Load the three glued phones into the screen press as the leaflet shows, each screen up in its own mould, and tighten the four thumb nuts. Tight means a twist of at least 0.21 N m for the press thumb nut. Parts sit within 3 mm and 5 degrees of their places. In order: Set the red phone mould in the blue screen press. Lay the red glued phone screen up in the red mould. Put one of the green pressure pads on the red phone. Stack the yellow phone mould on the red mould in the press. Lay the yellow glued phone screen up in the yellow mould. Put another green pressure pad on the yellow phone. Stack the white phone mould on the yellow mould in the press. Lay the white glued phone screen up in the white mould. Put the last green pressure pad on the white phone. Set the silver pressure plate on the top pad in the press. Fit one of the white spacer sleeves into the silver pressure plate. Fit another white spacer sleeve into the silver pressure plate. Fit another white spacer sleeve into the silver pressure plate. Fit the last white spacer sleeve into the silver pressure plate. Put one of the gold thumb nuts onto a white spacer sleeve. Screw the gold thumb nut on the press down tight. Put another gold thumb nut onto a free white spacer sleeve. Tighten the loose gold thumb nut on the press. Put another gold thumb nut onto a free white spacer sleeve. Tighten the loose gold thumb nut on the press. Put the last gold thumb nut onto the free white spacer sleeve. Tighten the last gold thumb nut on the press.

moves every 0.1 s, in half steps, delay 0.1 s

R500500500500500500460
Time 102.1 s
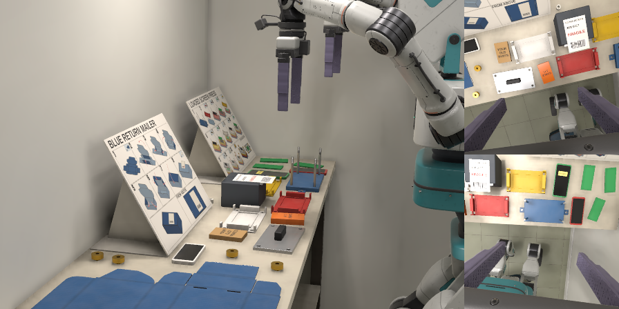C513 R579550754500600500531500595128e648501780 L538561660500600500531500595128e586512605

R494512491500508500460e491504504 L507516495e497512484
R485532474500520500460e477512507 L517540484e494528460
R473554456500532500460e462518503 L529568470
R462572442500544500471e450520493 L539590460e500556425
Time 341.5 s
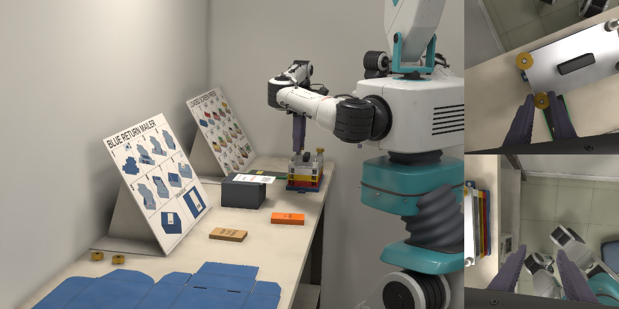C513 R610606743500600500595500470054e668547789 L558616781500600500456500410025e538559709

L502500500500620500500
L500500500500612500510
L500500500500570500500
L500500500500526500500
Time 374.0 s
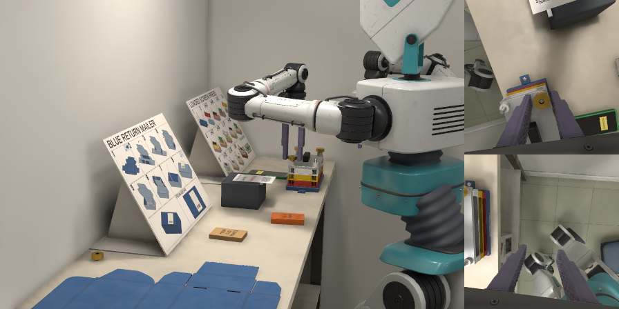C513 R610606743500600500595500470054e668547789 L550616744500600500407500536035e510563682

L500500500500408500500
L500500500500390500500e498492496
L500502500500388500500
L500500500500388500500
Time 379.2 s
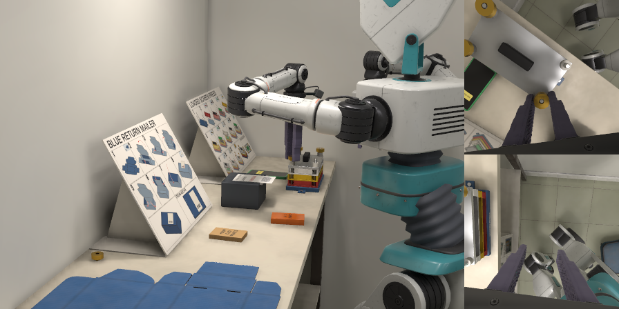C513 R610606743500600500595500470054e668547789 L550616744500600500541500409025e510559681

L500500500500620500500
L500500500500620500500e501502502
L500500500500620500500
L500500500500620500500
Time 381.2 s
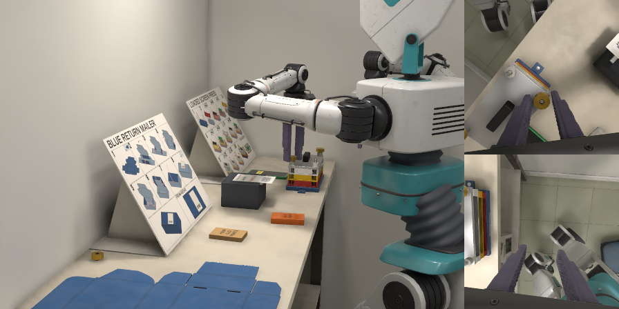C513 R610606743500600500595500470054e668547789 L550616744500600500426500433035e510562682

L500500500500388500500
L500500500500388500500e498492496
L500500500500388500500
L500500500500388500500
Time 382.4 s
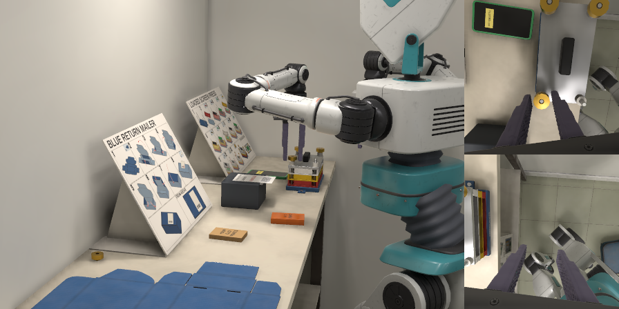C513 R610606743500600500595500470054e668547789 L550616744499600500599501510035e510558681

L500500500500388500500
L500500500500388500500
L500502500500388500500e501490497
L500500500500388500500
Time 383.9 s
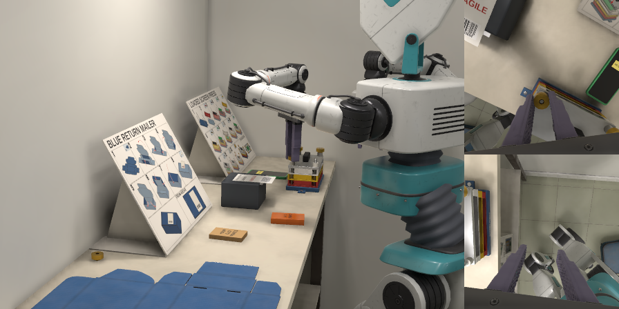C513 R610606743500600500595500470054e668547789 L550616744500600500461500592026e510553680

L500500500500600500500
L500500500500618500500
L500500500500620500500e497510499
L500500500500620500500
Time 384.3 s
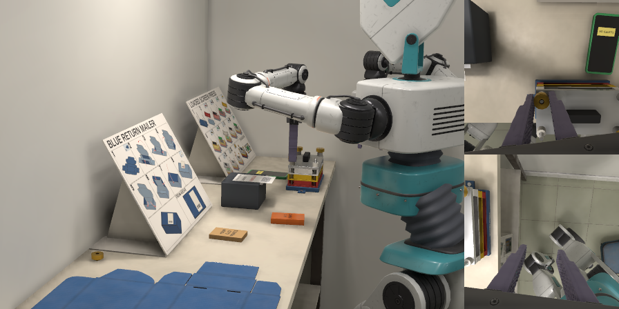C513 R610606743500600500595500470054e668547789 L550616744500600500518500598026e510555680

L500500500500620500500
L500500500500620500500e502504504
L500500500500620500500
L500500500500620500500
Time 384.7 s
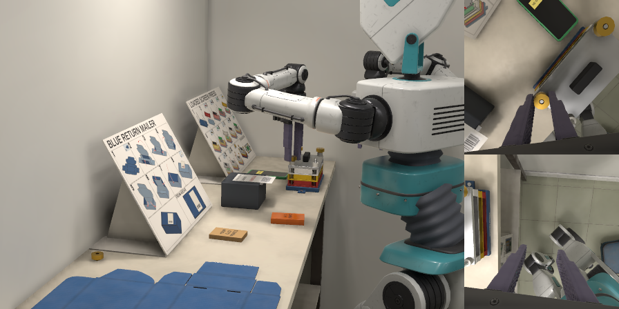C513 R610606743500600500595500470054e668547789 L550616744500600500588500547026e509557681

L500500500500620500500
L500500500500620500500e501502502
L500500500501620502500
L500500500501620502500
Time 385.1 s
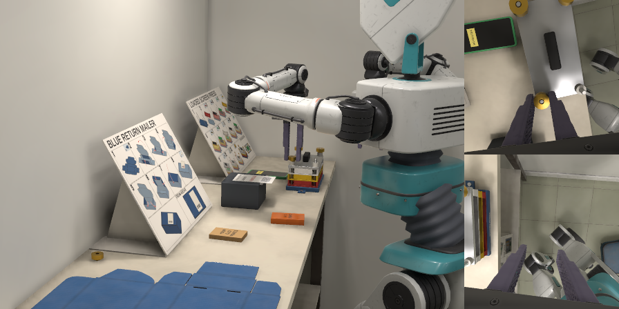C513 R610606743500600500595500470054e668547789 L550616744500600500596500471026e509558681

L500500500500620500500
L500500500500620500500
L500500500500620500500e500502500
L500500500500620500500
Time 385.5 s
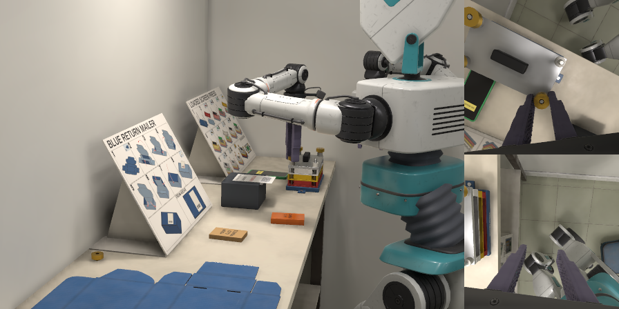C513 R610606743500600500595500470054e668547789 L550616744500600500537500407025e509561681

L500500500500620500500
L500500500500620500500
L500500500500620500500e500500500
L500500500500620500500
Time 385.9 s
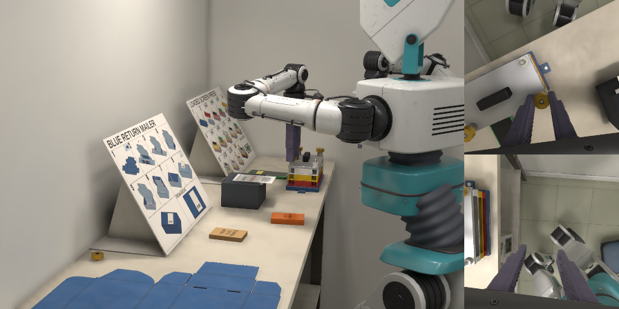C513 R610606743500600500595500470054e668547789 L550616744500600500441500420025e509562681

L500500500500620500500
L500500500500620500500
L500500500500612500510e500502500
L500500500500570500500
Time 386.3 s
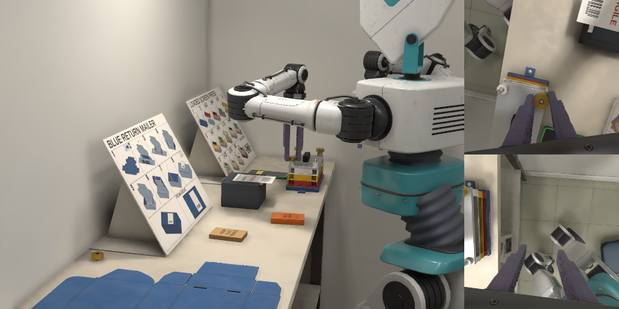C513 R610606743500600500595500470054e668547789 L550616744500600500400500496025e510563682

L500500500500526500500
hold
hold
hold
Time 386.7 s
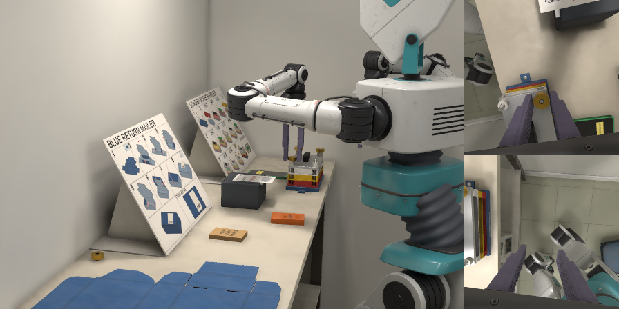C513 R610606743500600500595500470054e668547789 L550616744500600500404500528036e510563682

hold
hold
L500500500500454500500
L500500500500408500500
L500500500500390500500
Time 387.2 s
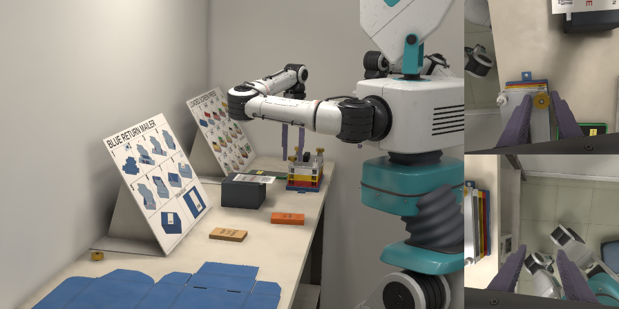C513 R610606743500600500595500470054e668547789 L550616744500600500400500505035e510563682

L500500500500388500500e498492496
L500500500500388500500
L500500500500390500500
L500500500500390500500
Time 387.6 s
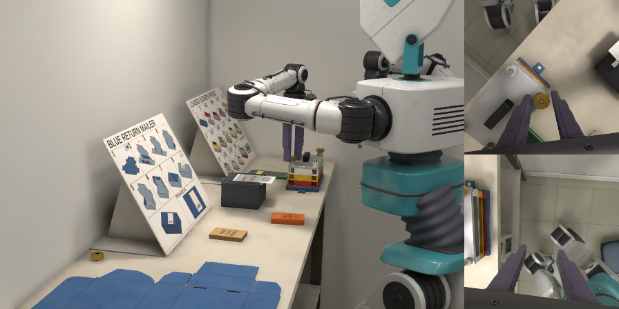C513 R610606743500600500595500470054e668547789 L550616744500600500422500437035e509562681

L500500500500388500500e498492496
L500500500500388500500
L500500500500390500500
L500500500500390500500e499492498
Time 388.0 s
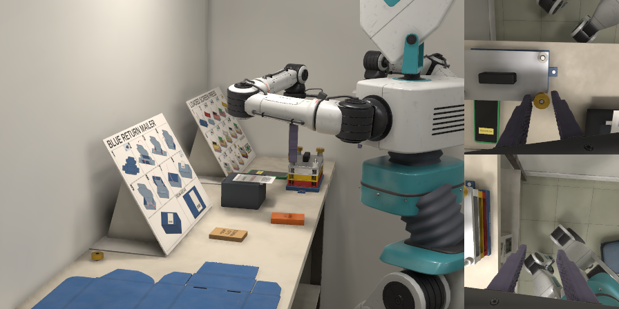C513 R610606743500600500595500470054e668547789 L550616744500600501505501400035e509561681

L500500500500388500500
L499500498500388500500
L500502500499390498500e503490501
L500500500499390498500
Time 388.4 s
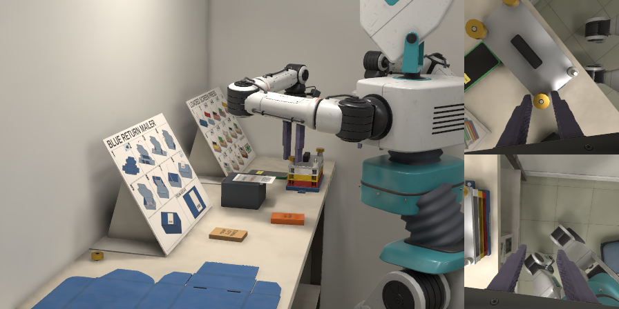C513 R610606743500600500595500470054e668547790 L550616743500600501577501436035e509560681

L500498500500388500500
L500498500500388500500
L500500500500390500500
L500500500500390500500e502486499
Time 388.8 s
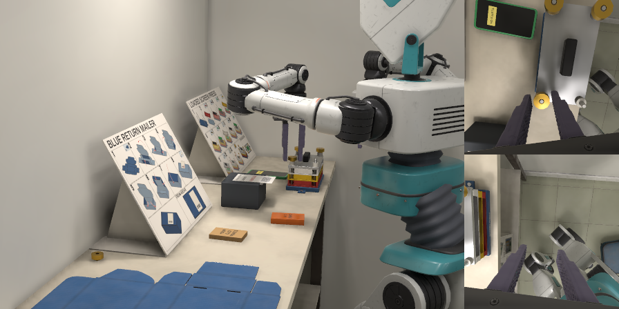C513 R610606743500600500595500470054e668547789 L550616744500600500599500514035e509558681

L500500500500388500500
L500500500499388498500
L500500500501390497500
L500500500502390499500
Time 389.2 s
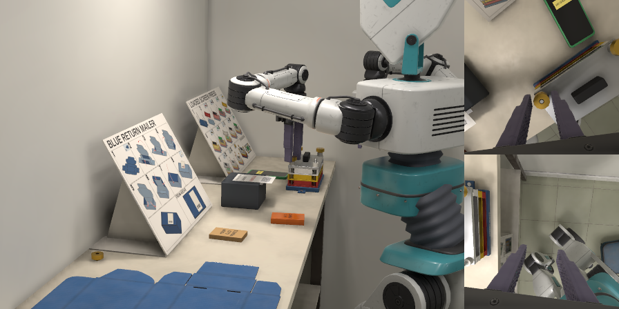C513 R610606743500600500595500470054e668548789 L550616744500600500556500583035e510556681

L500500500500388500500e502484499
L500500500500388500500
L500500500500396500500
L500500500500436500500
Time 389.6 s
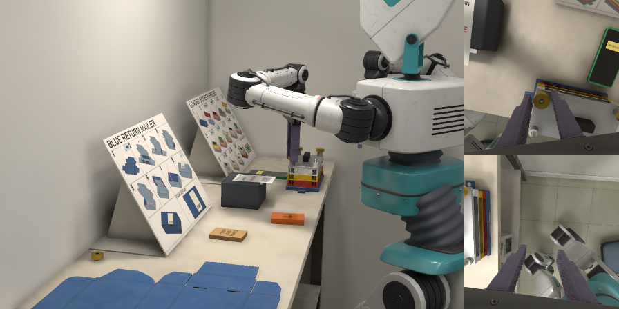C513 R610606743500600500595500470054e668547789 L550616744500600500477500597035e510554680

L500500500500478500500
hold
L500500500500500500481
L500500500
hold
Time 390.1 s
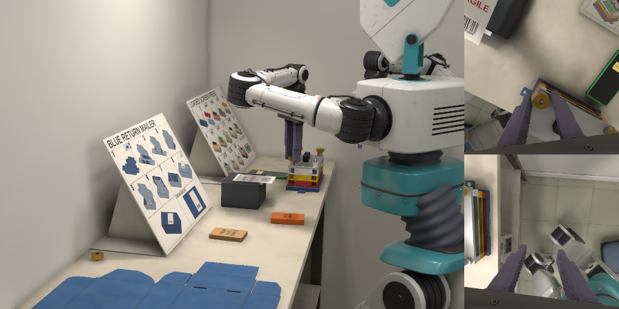C513 R610606743500600500595500470054e668547789 L550616744500600500459500591035e510553680

hold
hold
hold
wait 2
L500500500500548500500
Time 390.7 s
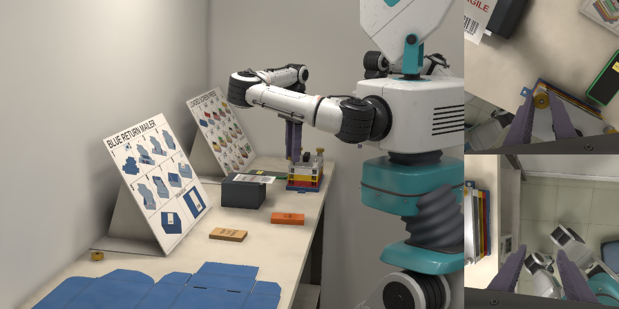C513 R610606743500600500595500470054e668547789 L550616744500600500459500591026e510553680

L500500500500596500500
L500500500500614500500e497508499
L500500500500614500500
L500500500500614500500
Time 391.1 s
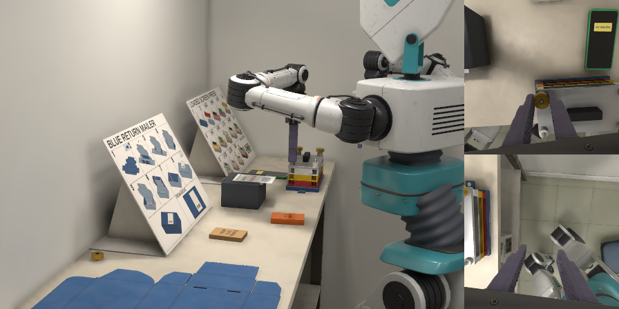C513 R610606743500600500595500470054e668547789 L550616744500600500514500599026e510555680

L500500500500614500500
L500500500500616500500e501504502
L500500500500616500500
L500500500500614500500
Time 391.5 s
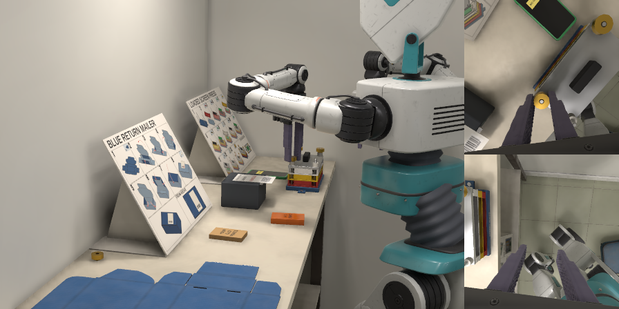C513 R610606743500600500595500470054e668547789 L550616744500600500590500545026e509557681

L500500500500614500500
L500500500501616502500e501502502
L500500500501616502500
L500500500500614500500
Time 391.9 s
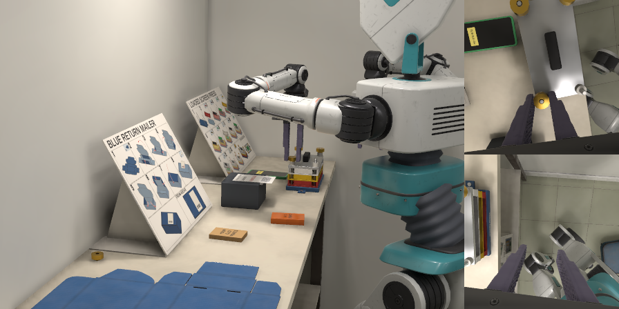C513 R610606743500600500595500470054e668547789 L550616744500600500592500461026e509559681

L500500500500614500500
L500500500500614500500e500502500
L500500500500616500500
L500500500500616500500
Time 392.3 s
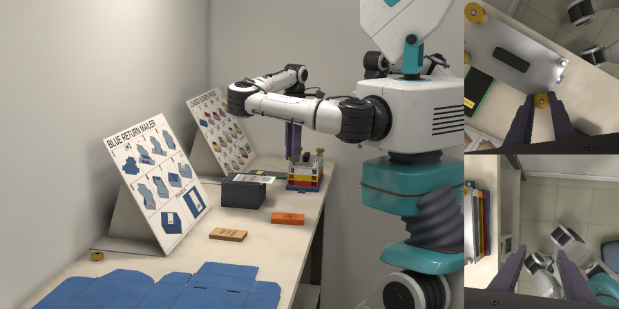C513 R610606743500600500595500470054e668547789 L550616744500600500531500405025e509560681

L500500500501608502500
L500500500501568502500
L500500500500526500500
hold
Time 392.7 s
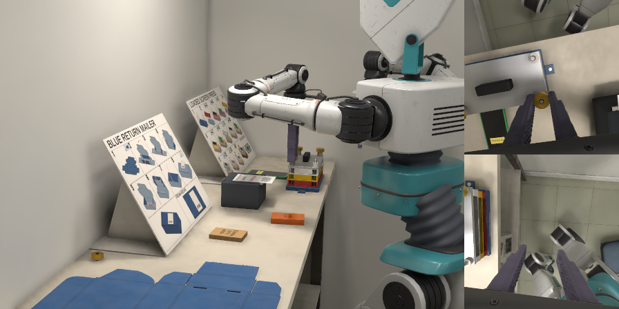C513 R610606743500600500595500470054e668547789 L550616744500600500472500404026e509562681

L502500499500504500500
L502500499500512500500
L502500499500552500500e499496498
L500500500500586500500
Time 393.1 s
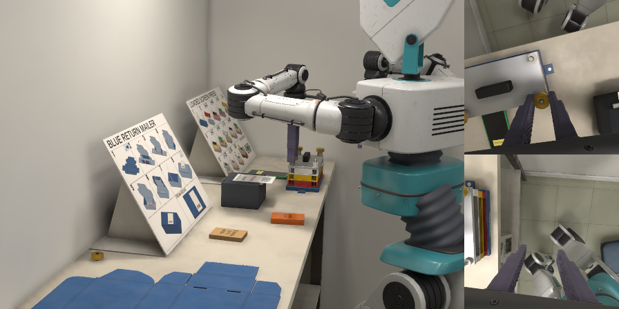C513 R610606743500600500595500470054e668547789 L550616744500600500469500405026e509562681

L500500500500566500500
L500500500500528500500
hold
hold
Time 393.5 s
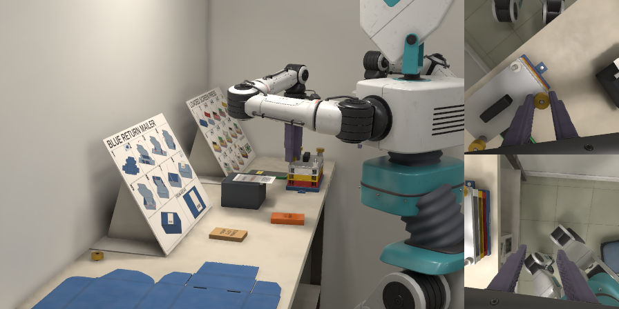C513 R610606743500600500595500470054e668547789 L550616744500600500433500426027e509562681

L500500500500500500510
L500500500500500500508
hold
hold
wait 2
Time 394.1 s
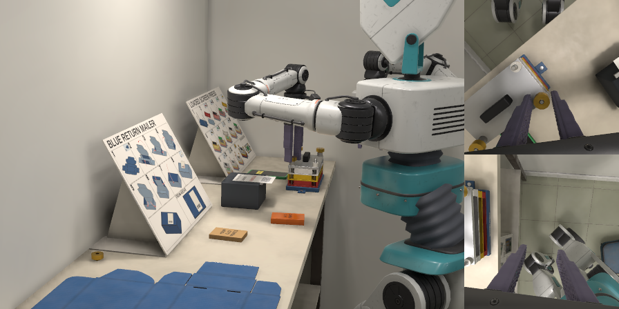C513 R610606743500600500595500470054e668547789 L550616744500600500432500426035e509562681

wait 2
L500470500
L497444493499496498500e499468492
L481442458496480495500e484452459
L464458420494460492504e467464421
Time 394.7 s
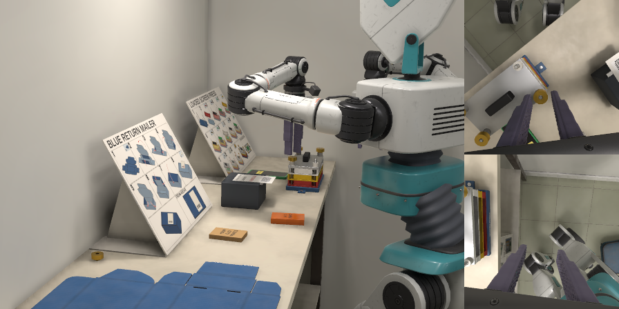C513 R610606743500600500595500470054e668547789 L549609742501600500435500424035e510558681

L455484395492448488500e457496394
L453504385493442485500e459516374
L450514382493440484500e468524359
L450514382494440483500e482526348
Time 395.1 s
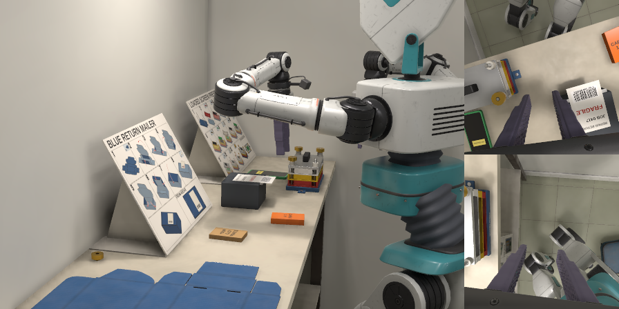C513 R610606743500600500595500470054e668547789 L539606719510599498469501405039e501556659

L450514384495440485500
L450514384497440484500
L451514386499440483500
L449514387502440484500
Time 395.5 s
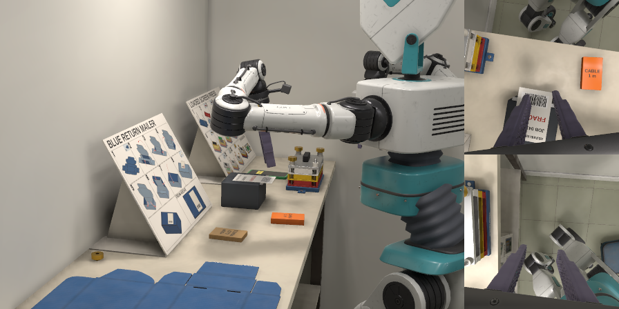C513 R610606743500600500595500470054e668547789 L530608698521598503508501400039e501561625

L447514388504440485500
L446514388505440487500
L446514388505440487500e607516382
L445512391508440488500e611520404
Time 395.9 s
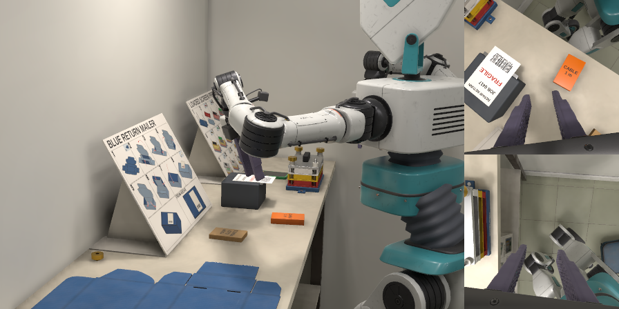C513 R610606743500600500595500470054e668547789 L517612670528594520556501417039e518566591

L443512392510442489500e608520423
L442512390511442491500e603516441
L441514388512440492500e598516454
L440514391512440492500e586514466
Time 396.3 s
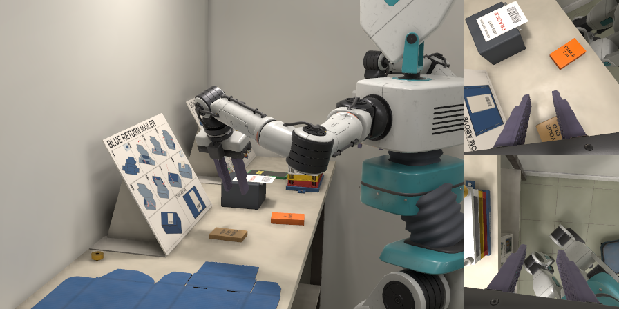C513 R610605743500600500595500470054e668547789 L506614650524589538584501445039e542570573

L438512390513440494500e573516476
L435510389512440497500e565520484
L435510389513440501500
L435512389514442502500
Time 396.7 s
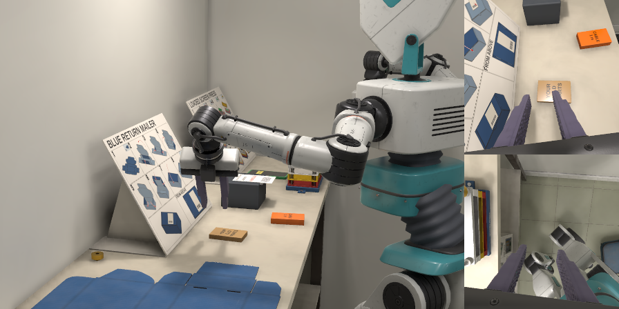C513 R610605743500600500595500470054e668548789 L491617623504583556600500494039e558574567

L434514387514440502500
L433512385512440503500
L431510384513440505500
L424510389512442508500
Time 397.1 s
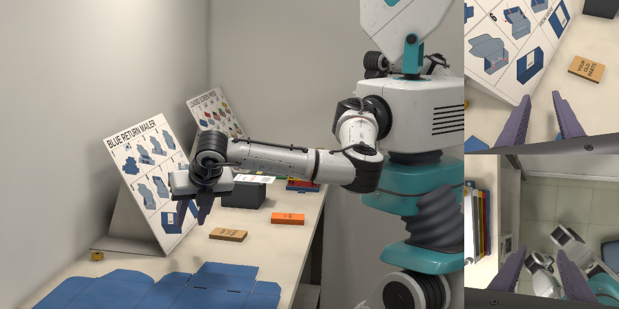C513 R610606743500600500595500470054e668547789 L477620598476576561593499537039e566578566

L404514418510450508500
L385514457505462506500
L375514504502478504500
L376512536
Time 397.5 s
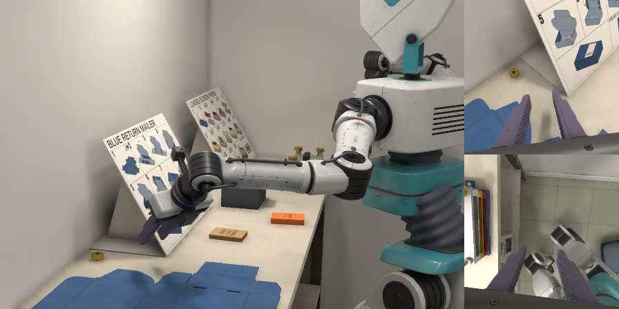C513 R610606743500600500595500470054e668547789 L459622583455570555577499564039e561582567

L379510552
L386508553
L410506543
L437502530
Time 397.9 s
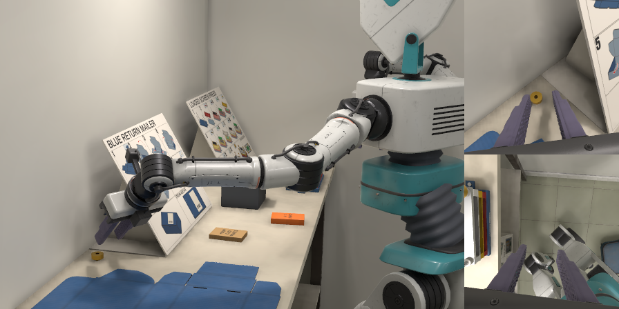C513 R610606743500600500595500470054e668547789 L432626592453570554574499567039e538580576

L467500519
L489498509
hold
hold
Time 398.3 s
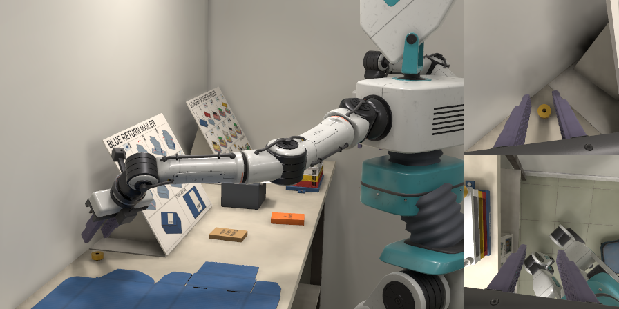C513 R610606743500600500595500470054e668547789 L426626595452570554574499567039e530578581

hold
hold
L498512501
L498524501
L500538500
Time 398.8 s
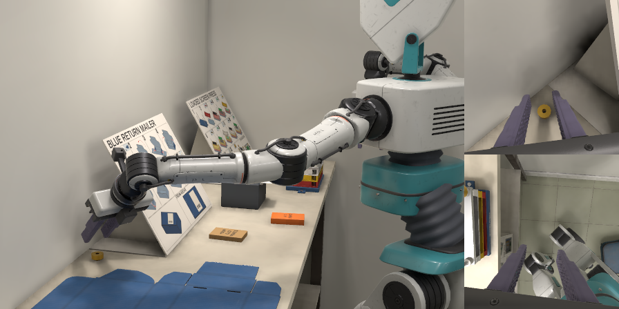C513 R610606743500600500595500470054e668547789 L426627595452570554574500567039e530579581

L500544500
L500536500
L500524500
L502514499
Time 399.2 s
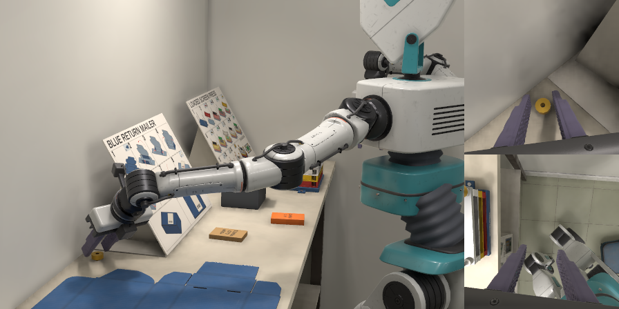C513 R610606743500600500595500470054e668547789 L425635595452569554574500567039e529582582

L500506500
L500502500
hold
L500500500500502500479
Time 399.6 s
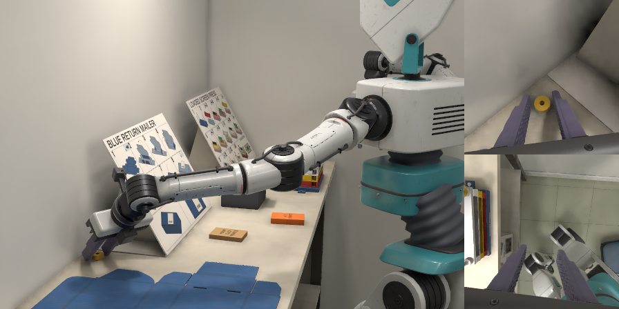C513 R610606743500600500595500470054e668547789 L426637595452570554574500567039e529582582

hold
L500500500500500500500
hold
hold
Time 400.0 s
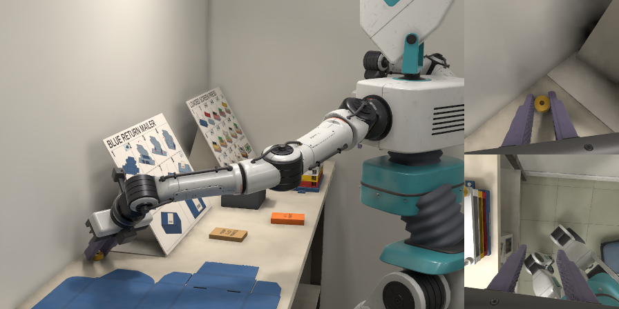C513 R610606743500600500595500470054e668547789 L426637595453570554575500566026e528582583

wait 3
R514500511 L515480495
R530500522 L537460485
R544500531 L574462469
R549500535 L601476457
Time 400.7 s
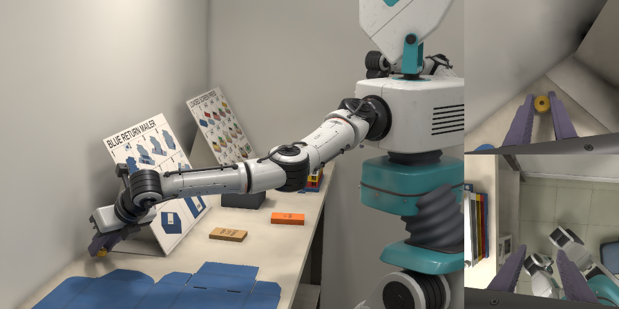C513 R613606745500600500595500470054e673548790 L429633593453570553575500566026e533582579

R540500530 L616484450
R530500522 L621486457
R514500511 L620486488502508499500e609500473
L613484526502518499500e596496483
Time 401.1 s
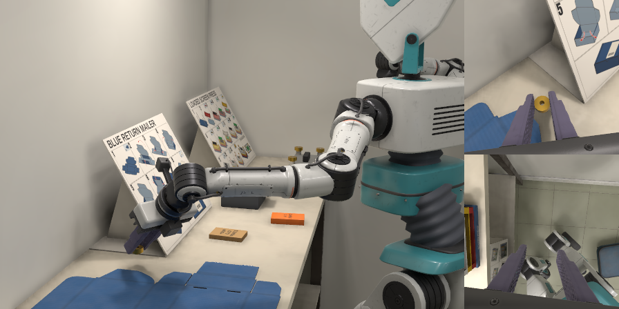C513 R622606751500600500595500470054e685551789 L453629584452570553574501567026e558583568

L588484574502526499500
R500500500 L565486611502530499500
L553488628502532499500
L551488628502532499500
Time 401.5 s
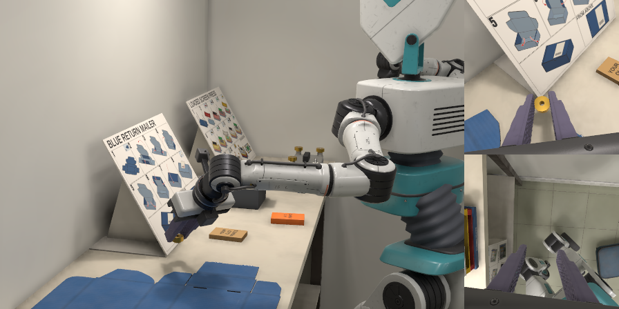C513 R622606752500600500595500470054e686552789 L472625597461570560584501554026e573583566

L549486629502532499500
L549486629502532499500
L548486627502532499500
L549486625502530499500
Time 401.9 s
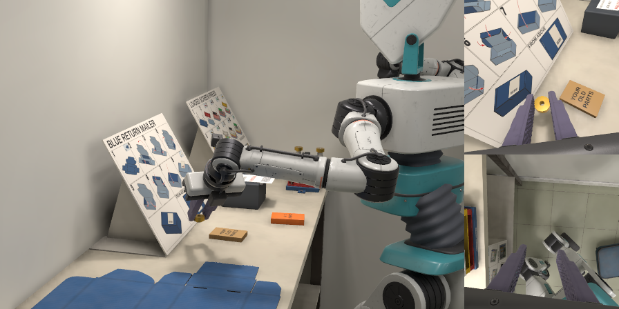C513 R622606752500600500595500470054e686552789 L483622624475570567594501534026e574582566

L549486625502530499500
L549486625502530499500
L549486625502532499500
L550484622502530499500e425492514
